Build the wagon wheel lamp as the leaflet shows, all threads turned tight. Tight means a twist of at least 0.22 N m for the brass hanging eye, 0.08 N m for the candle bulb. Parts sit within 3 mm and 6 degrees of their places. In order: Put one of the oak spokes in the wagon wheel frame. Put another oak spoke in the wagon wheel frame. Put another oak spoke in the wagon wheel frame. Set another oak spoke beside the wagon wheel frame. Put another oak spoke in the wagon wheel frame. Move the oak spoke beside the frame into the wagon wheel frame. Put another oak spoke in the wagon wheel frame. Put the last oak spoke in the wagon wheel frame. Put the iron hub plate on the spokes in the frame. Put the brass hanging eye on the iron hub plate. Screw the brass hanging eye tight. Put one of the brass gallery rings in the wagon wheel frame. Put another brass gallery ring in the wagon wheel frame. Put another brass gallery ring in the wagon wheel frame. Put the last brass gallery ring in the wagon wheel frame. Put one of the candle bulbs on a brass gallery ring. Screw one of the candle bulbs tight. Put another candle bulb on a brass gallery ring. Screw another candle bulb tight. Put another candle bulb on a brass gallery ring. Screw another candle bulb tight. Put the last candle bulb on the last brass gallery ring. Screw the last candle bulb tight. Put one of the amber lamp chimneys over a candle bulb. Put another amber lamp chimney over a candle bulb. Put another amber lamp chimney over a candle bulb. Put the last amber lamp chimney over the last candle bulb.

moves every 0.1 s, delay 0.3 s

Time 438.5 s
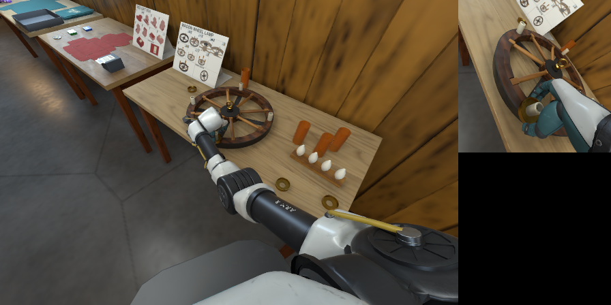C552 R491663398501600498513502599056t515508624i524579625m506579625r490542556l478542551e512607299

Rt500496500m500508500l501497504
Rr500499507l500499504
Rt500501500l500500502
R499496499r500500504l500500502
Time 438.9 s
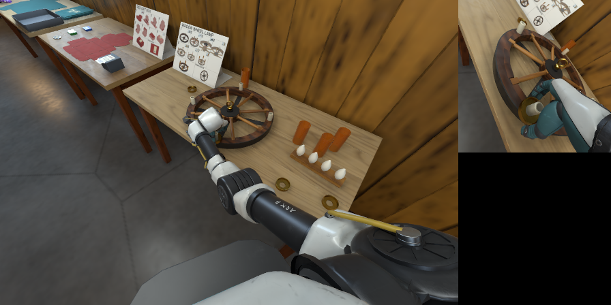C552 R491663398501600498513502599073t515501624i524590625m506590625r490541559l478540554e512607299

R500492499r500500502
R503483498500499500500r500500502l501500502
R511478495500496500500
R529484489500492500500l501500502
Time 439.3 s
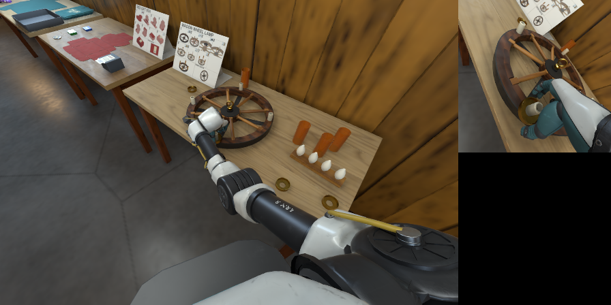C552 R491662399501600498513502599073t515502624i524591625m506590625r490540565l478539556e512607299

R545495484500488500500
R555501482500485500500
R556501482500483500500l500500501
R555501480500482500500
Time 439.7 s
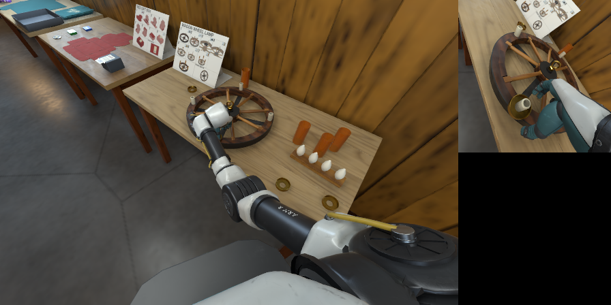C552 R501657395501600498504502600073t515502624i524591625m506590625r490540566l479539559e519615294

R552501477500481501500
R549501473500480501500
R546500469501480500500
R544500464500479500500
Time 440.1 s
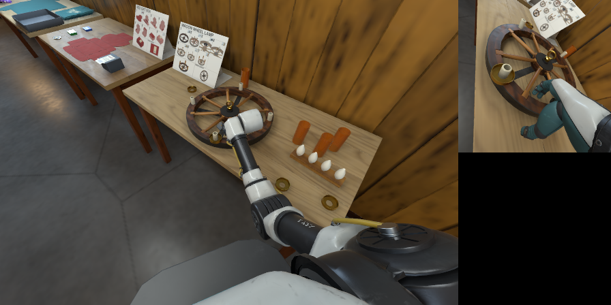C552 R523658387501600499479502598073t515502624i524591625m506590625r490540566l479539559e540624287

R541500461500479501500
R537500457500480501500
R534500454500481501500
R532499450499481501500
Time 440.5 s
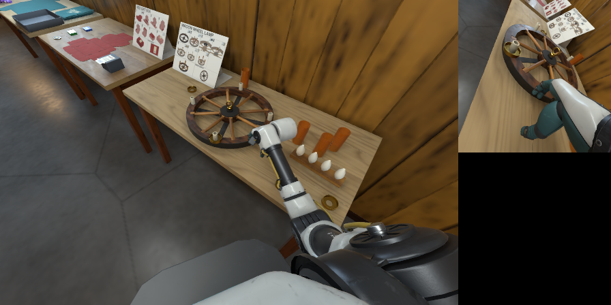C552 R541659374501600500452501588073t515502624i524591625m506590625r490540566l479539559e567626277

R530500450499483501500
R527503453499485501500
R523507459499488501500
R516511471499491501500
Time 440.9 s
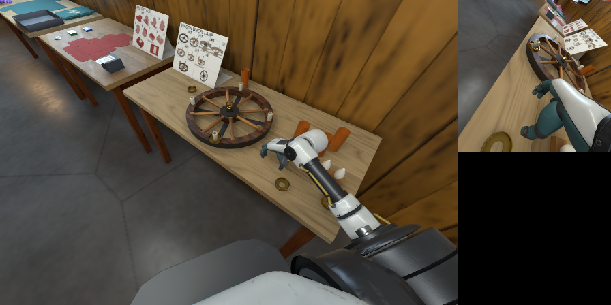C552 R554659355501600501431500572073t515502624i524591625m506591625r490540566l479539559e599613264

R509513483500494500500
R503509494
R501503498
hold
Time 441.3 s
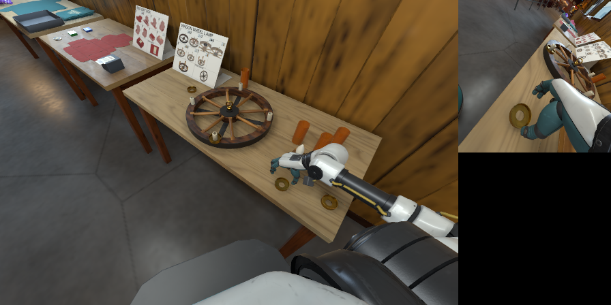C552 R560664343500600500421500562073t515502624i524591625m506591625r490540566l479539559e615595260

hold
R499510501
R499520501
R498523500
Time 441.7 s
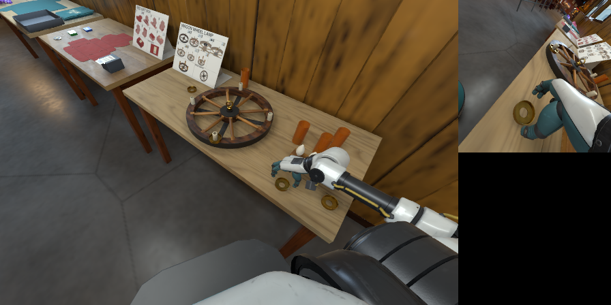C552 R561665342500600500421500561073t515502624i524591625m506591625r490540566l479539559e615595259

R499517499
R499510499500500500500
R499503500
hold
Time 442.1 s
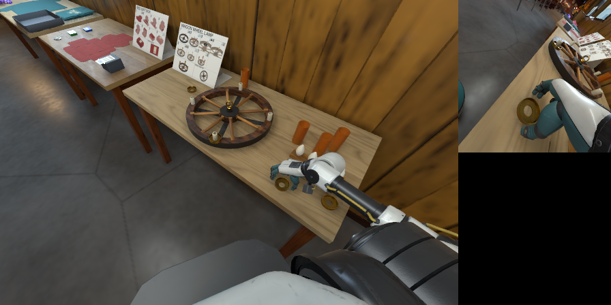C552 R561673342500600500421500561073t515502624i524591625m506591625r490540566l479539559e609605256

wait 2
Rt500505500i500494500m500495500
hold
Rt500505500i500494500m500495500
Rt500505500i500494500m500495500
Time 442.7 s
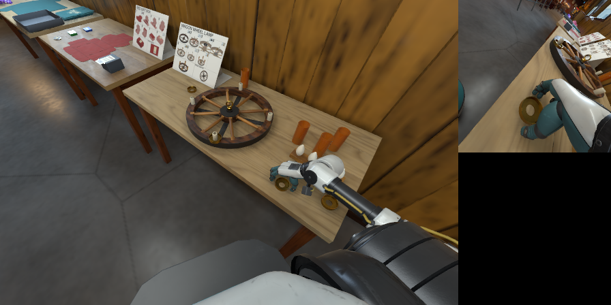C552 R561674342500600500421500561073t515502624i524591625m506590625r490540566l479539559e608606256

Ri500494500m500495500
Rt500504500i500494500m500495500
Rt500505500i500495500m500495500
Rt499500500i499500500m500495500
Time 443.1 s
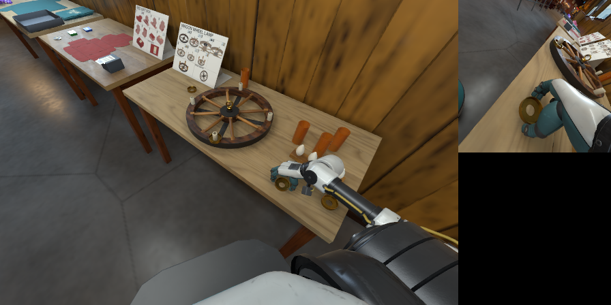C552 R561674342500600500421500561062t515508624i524584625m506585625r490540566l479539559e608606256

Rt500501500i499500500m500500501
Rt500507500i499497500m500498500r500500499l500500499
Rt501514499i500494500m500496499r500500497l500500497
Rt501517499i500493500m500495499l501500497
R499497500t501515499m500494499r500500497
R499485500t501516499i499491499m500492499r500500497l501501498
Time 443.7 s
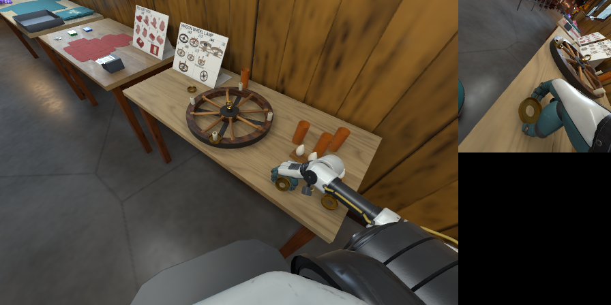C552 R561674342500600500421500561056t515509624i523580625m506580625r490540566l479539559e608606256

R498471502m500492498l500500498
R494457507r500500497l500500498
R491450512r500500497l500500498
R488449516
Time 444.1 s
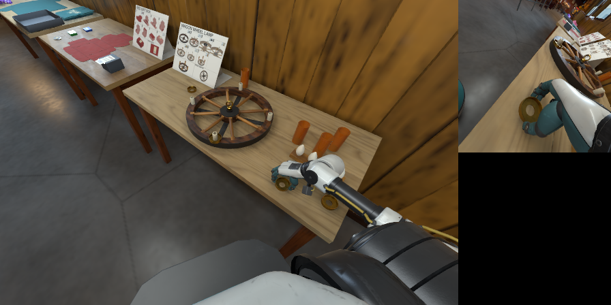C552 R561672342500600500421500561053t515511625i524580626m506580625r490540562l479540556e610604256

R488453516t501516498r500501497l500501498
R490461514
R492470510
R495483505m500493499r500501499l500501499
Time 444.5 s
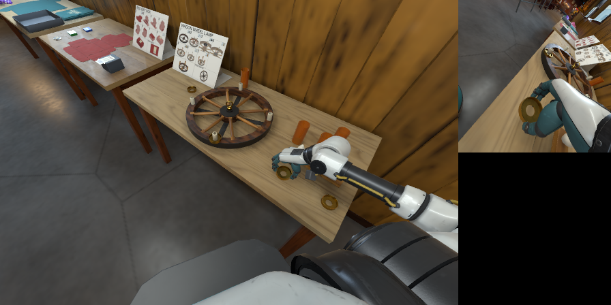C552 R558652347500600500421500561053t515511625i524579625m506579625r490540559l479540553e619584268

R497493501
hold
Rr499501499
hold
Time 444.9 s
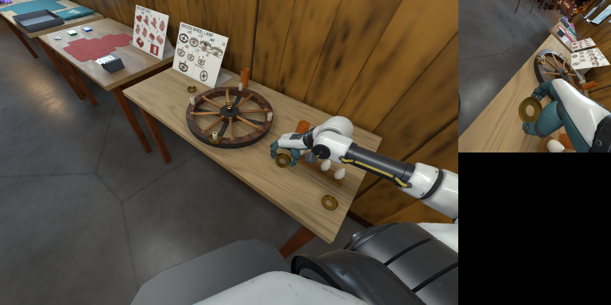C552 R556642350500600500421500561053t515511625i524579625m506579625r490541557l478541552e620578271

hold
hold
R498499501
hold
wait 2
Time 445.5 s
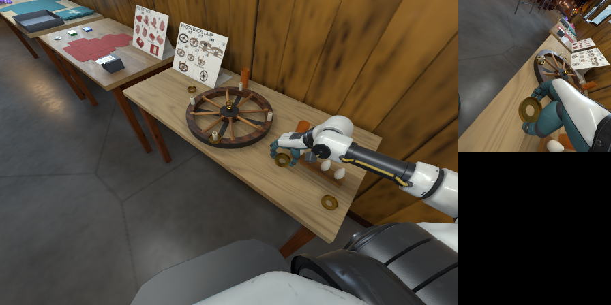C552 R556642350500600500421500561053t515511625i524579625m506580625r490542556l478542551e620578271

hold
B502501500
B506502500
B511504500
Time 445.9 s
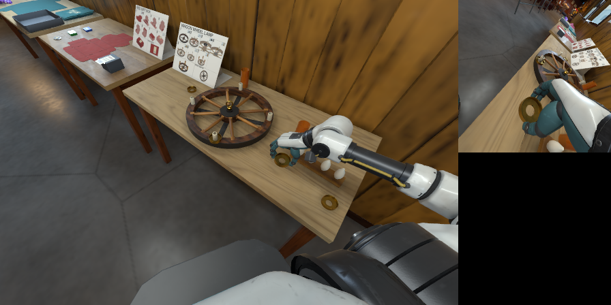C552 R556642351500600500421500561053t515511625i524579625m506580625r490542556l478542551e619580271

B515506500
B519508500
B524509500
B528510500
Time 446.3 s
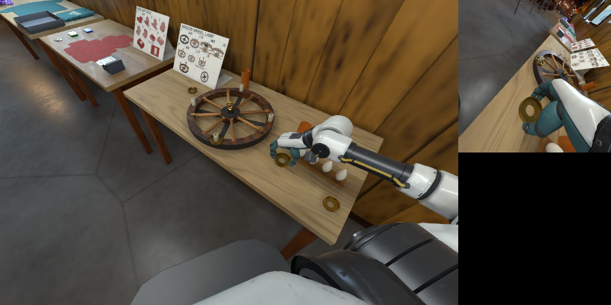C552 R555642351500600500421500561053t515511625i524579625m506580625r490542556l478542551e619580271

B531512500
B534513500
B538514500
B541515500
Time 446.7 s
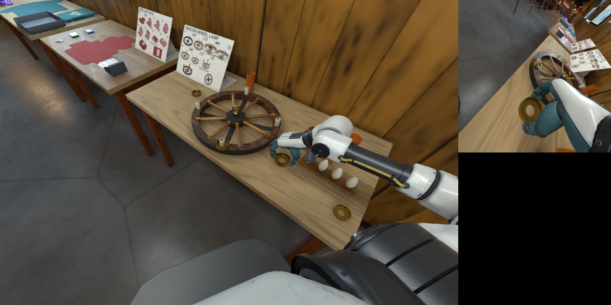C552 R555642351500600500421500561053t515511625i524579625m506580625r490542556l478542551e619580271

B544517500
B546518500
B548519500
B550519500
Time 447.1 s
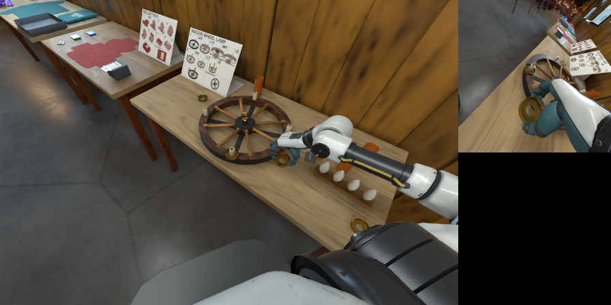C552 R555642351500600500421500561053t515511625i524579625m506580625r490542556l478542551e621580270

B552519500
B553520500
B553520500
B553520500
